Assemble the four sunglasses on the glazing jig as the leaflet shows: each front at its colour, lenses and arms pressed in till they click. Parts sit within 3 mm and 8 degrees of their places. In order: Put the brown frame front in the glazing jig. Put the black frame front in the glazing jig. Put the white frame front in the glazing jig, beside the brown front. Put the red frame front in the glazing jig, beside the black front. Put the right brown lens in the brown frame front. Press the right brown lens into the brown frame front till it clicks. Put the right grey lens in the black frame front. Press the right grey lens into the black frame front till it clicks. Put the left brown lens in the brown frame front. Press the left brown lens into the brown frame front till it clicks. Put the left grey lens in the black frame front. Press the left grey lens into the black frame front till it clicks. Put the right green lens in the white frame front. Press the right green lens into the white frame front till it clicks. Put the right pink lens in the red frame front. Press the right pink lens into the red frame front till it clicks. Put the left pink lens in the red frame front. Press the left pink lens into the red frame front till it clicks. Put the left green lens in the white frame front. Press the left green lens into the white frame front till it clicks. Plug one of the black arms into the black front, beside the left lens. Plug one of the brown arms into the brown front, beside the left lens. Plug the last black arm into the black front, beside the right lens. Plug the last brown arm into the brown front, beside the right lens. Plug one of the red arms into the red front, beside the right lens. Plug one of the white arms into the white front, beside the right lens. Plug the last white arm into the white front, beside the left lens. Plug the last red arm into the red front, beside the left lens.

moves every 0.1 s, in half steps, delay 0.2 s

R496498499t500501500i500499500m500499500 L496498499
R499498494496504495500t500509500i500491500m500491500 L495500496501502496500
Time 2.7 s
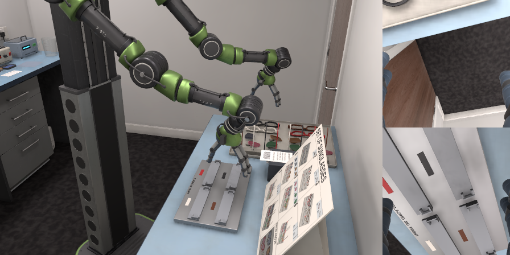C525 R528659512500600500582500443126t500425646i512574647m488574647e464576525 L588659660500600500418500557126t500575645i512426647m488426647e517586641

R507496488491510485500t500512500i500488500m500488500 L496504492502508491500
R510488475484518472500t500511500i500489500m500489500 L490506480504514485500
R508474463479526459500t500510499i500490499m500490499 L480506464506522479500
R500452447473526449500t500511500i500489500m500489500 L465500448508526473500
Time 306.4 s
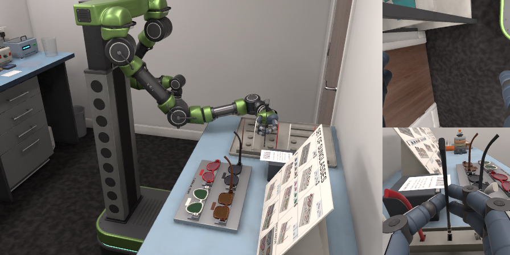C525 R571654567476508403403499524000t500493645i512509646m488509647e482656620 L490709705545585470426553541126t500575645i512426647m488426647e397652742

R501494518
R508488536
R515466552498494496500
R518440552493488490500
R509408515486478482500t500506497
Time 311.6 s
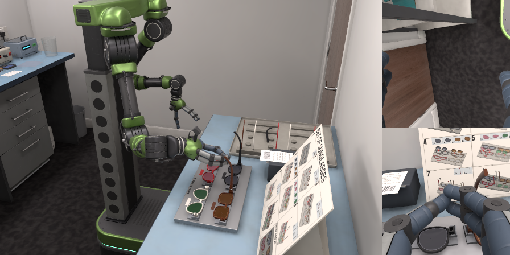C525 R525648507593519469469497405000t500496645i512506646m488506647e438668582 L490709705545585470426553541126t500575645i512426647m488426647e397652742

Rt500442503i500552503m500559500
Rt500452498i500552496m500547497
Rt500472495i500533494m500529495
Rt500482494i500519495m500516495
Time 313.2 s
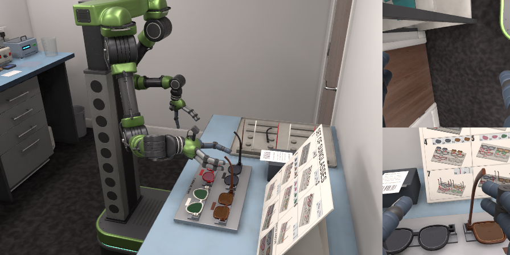C525 R524648507593519469469497405076t500453645i512546646m488546646e438668583 L490709705545585470426553541126t500575645i512426647m488426647e397652742

R491496505t500512487i500488486m500488486
R491496505t500511491i500489490m500490490
R491494505t500510497i500490496m500490496
R491494505t500510499i500490499m500490499
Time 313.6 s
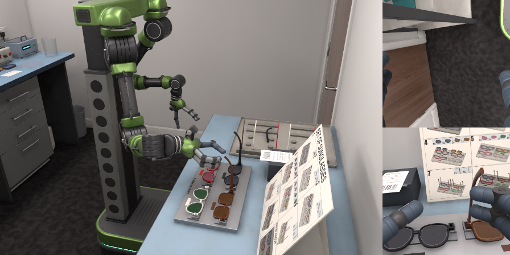C525 R522647508593519469469497405044t500469631i512530632m488530632e437668583 L490709705545585470426553541126t500575645i512426647m488426647e397652742

R491494505t500512500i500488500m500488500
R491494505t500504498i500497499m500497499
R489494504t500512493i500491496m500491496
R489496504t500502500i500498500m500498500
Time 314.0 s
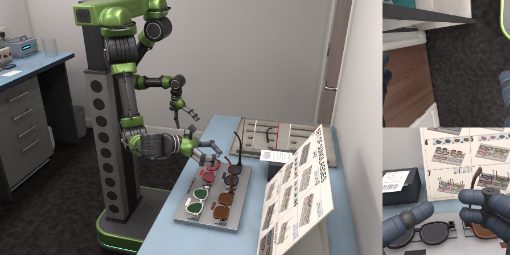C525 R521647508593519469469497405022t500481629i512519631m488519631e437669584 L490709705545585470426553541126t500575645i512426647m488426647e397652742

R491496505t500510496i500492497m500492497
R492494504t500498504i500499502m500499502
R492492504t500504498i500496499m500496499
R493490502t500496503i500502502m500501502
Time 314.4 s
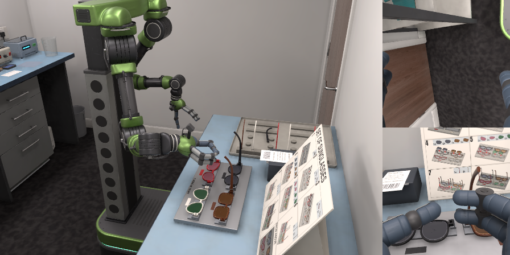C525 R520646509593519469469497405009t500488626i512513628m488514629e436669584 L490709705545585470426553541126t500575645i512426647m488426647e397652742

R495488504m500501501
R498486503
R499484502
R499484502
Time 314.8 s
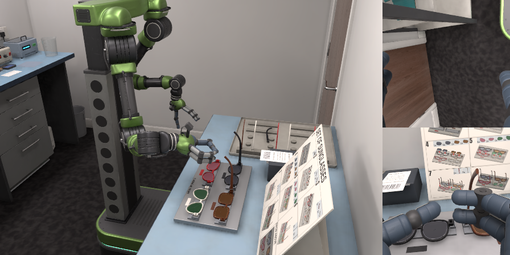C525 R519645509593519469469497405013t500484629i512515630m488514630e436669584 L490709705545585470426553541126t500575645i512426647m488426647e397652742

R499482502
R500484503
R502484501
R502486501
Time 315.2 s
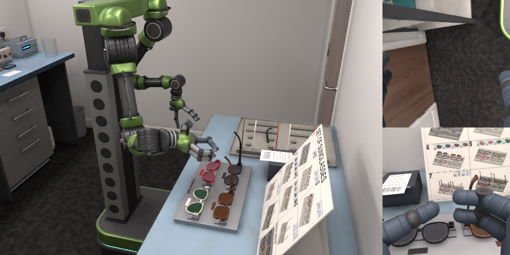C525 R519642509593519469469497405014t500484629i512515630m488514630e436668583 L490709705545585470426553541126t500575645i512426647m488426647e397652742

R502486501
R500488503
R500488503
R499490502
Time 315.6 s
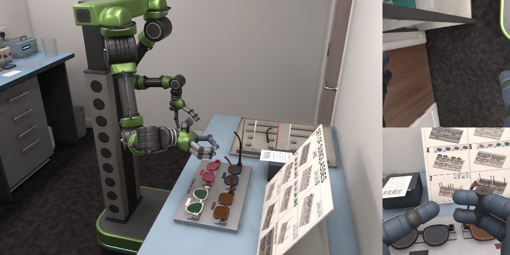C525 R519640509593519469469497405014t500484629i512515630m488515630e437668582 L490709705545585470426553541126t500575645i512426647m488426647e397652742

R500490500
R500492500
hold
R500494503
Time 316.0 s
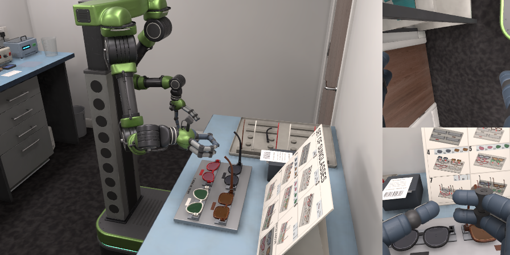C525 R519639509593519469469497405014t500484629i512515630m488515630e437668582 L490709705545585470426553541126t500575645i512426647m488426647e397652742

hold
hold
hold
hold
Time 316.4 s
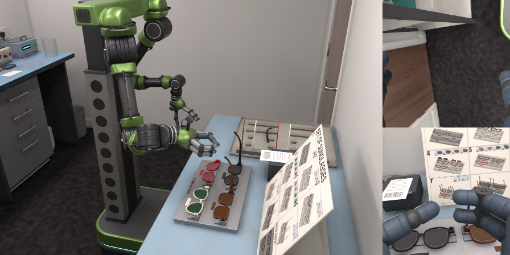C525 R519639509593519469469497405014t500484629i512515630m488515630e437668581 L490709705545585470426553541126t500575645i512426647m488426647e397652742

R499494502 L499496502
R499486502e500488500 L499488502e500488500
R499474502e500476500 L499476502e500476500
R499464502e500462500 L499464502e500462500
R499454502e500454500 L499454502e500454500
R499444502e501448498 L499444502e500448500
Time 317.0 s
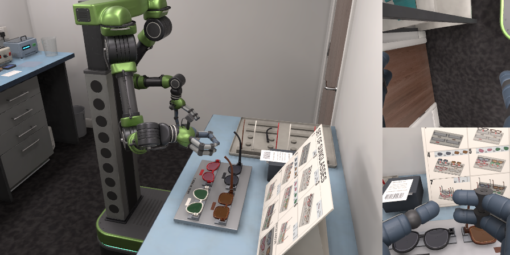C525 R519636509593519469469497405014t500484629i512515630m488515630e437665581 L490707705545585470426553541126t500575645i512426647m488426647e397649742

R499432502e501444496 L500434503e500446500
R500432503e501442496 L500434503e501444498
R499436504e501442498 L500440503e501444498
R499442504e500444500 L499444502e500444500
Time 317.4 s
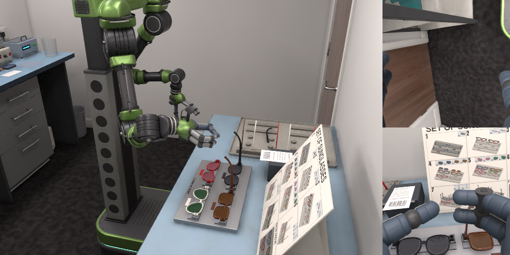C525 R519627508593519469469497405014t500484629i512515630m488515630e437656581 L490698705545584471426553541126t500575645i512426647m488426647e397641742

R498442503e500444500 L499444502e500444500
R499442502e500444500 L499442502e500444500
R499444502e500444500 L499444502e500444500
R499442502e500444500 L499444502e500444500
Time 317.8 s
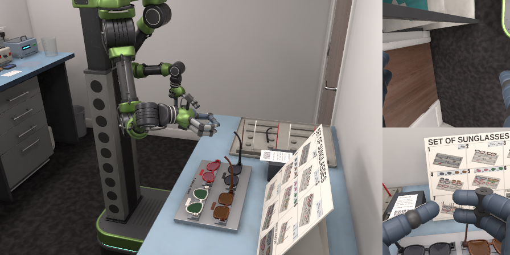C525 R519618509593519469469497405014t500484629i512515630m488515630e437647581 L490688705545585471426553541126t500575645i512426647m488426647e397632742

R499444502e500444500 L499446502e500444500
R500440503e501444498 L499444502e500444500
R500442503e500444500 L499444502e500444500
R500444503e500444500 L499446502e500444500
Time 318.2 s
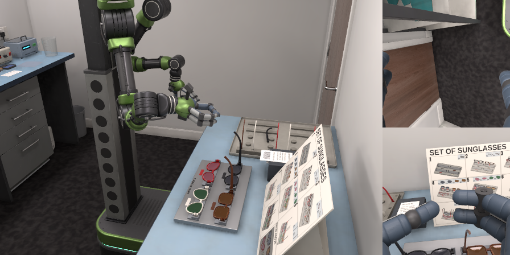C525 R519609508593519469469497405014t500484629i512515630m488515630e437638581 L490679705545585470426553541126t500575645i512426647m488426647e397623742

R499442502e500444500 L500444503e500444500
R499444502e500444500 L500446503e500444500
R498442503e500444500 L500444503e500444500
R498444503e499444502 L499446502e500444500
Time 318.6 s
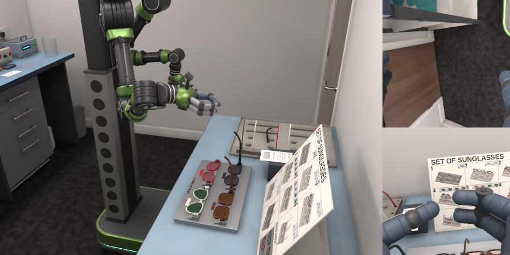C525 R519600508593519469469497405014t500484629i512515630m488515630e437629580 L490670705545585471426553541126t500575645i512426647m488426647e397614742

R498444503e500444500 L499444502e502444501
R499444502e500444500 L499444502e502444501
R500442503e501444498 L499442502e500444500
R500442503e500444500 L499444502e500444500
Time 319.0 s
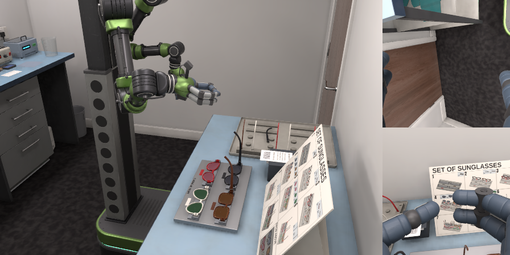C525 R519591509593519469469497405014t500484629i512515630m488515630e437620581 L490661705545585471426553541126t500575645i512426647m488426647e397605742

R500442503e500444500 L499446502e500444500
R499442502e500444500 L499444502e500444500
R499444502e500444500 L500446503e500444500
R498444503e500444500 L500444503e500444500
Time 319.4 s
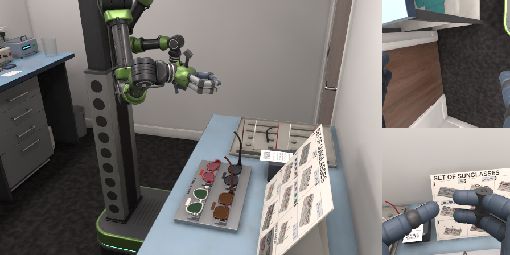C525 R519582508593519469469497405014t500484629i512515630m488515630e437611581 L490652705545585470426553541126t500575645i512426647m488426647e397596742

R498446503e499444502 L500448503e500444500
R499454504e498446506 L499456502e500444500
R500464503e499456504 L499466502e500454500
R500476503e499470502 L499478502e500468500
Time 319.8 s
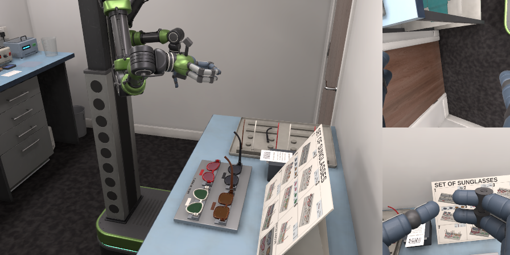C525 R519573508593519469469497405014t500484629i512515630m488515630e437602581 L490644705545585471426553541126t500575645i512426647m488426647e397587742

hold
hold
hold
hold
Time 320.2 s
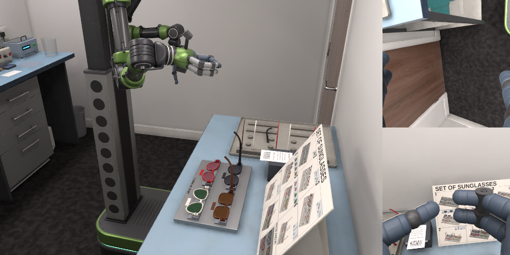C525 R519570509593519469469497405014t500484629i512515630m488515630e437599581 L490640705545585470426553541126t500575645i512426647m488426647e397583742

B501500502
B503503510
B506506524
R504496505500500500500 B510510538
B514513550
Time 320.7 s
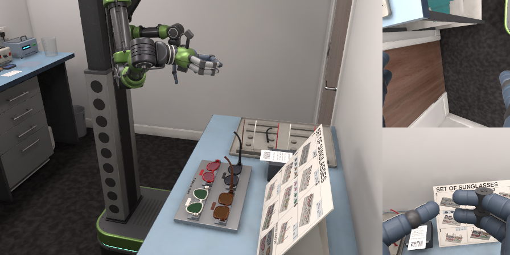C525 R523570511594519471471497404014t500484629i512515630m488515630e442599583 L490640706545584472425553540126t500575645i512426647m488426647e396583742

B516517560
B518519568
B519520573
R496498502 B520520575
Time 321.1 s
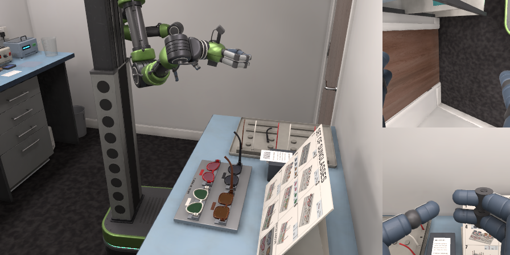C525 R555570534597519486486498401014t500484629i512515630m488515630e465599593 L492640722549585479420553528126t500575645i512426647m488426647e393583741

R494498501 B519521574
B518520570
L496498502 B516517564
B514514555
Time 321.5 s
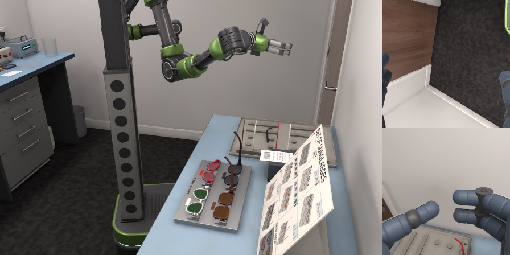C525 R594570573598519508508497400014t500484629i512515630m488515630e492599611 L490640743552585490416553509126t500575645i512426647m488426647e389583741

B512512544
B509509531
B505504517
B502502509
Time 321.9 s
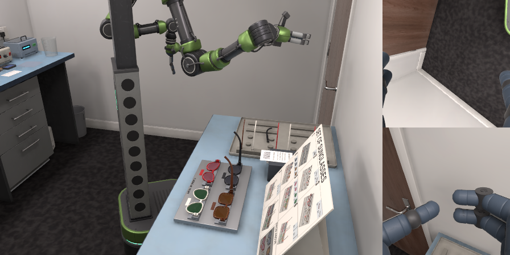C525 R614570606596519522523497403014t500484629i512515630m488515630e506599625 L486640757553585498415553496126t500575645i512426647m488426647e386583739

B504503513
B508506526
B512509540
B515513552
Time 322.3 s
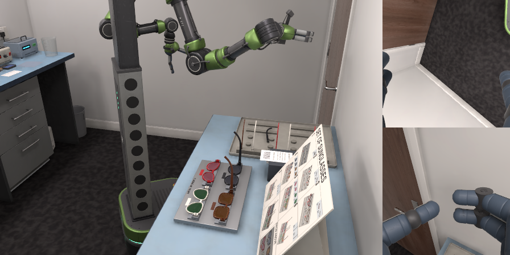C525 R618570614595519527527498404014t500484629i512515630m488515630e511599630 L484640760554584501416554493126t500575645i512426647m488426647e386583739

B519516561
B521518569
B522519573
B522519575
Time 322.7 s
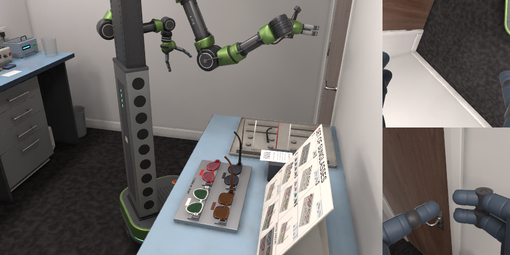C525 R634570652589519542543497410014t500484629i512515630m488515630e526599652 L478640774553584509418553479126t500575645i512426647m488426647e384583736

B521519574
B520518570
B518516562
B515513553
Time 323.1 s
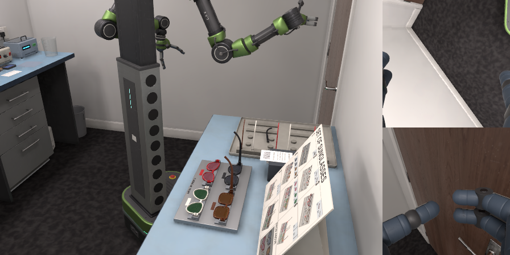C525 R645570706578519560562497421014t500484629i512515630m488515630e540599682 L466640791549585521425553462126t500575645i512426647m488426647e383583733

B512510542
B509507528
B504503514
hold
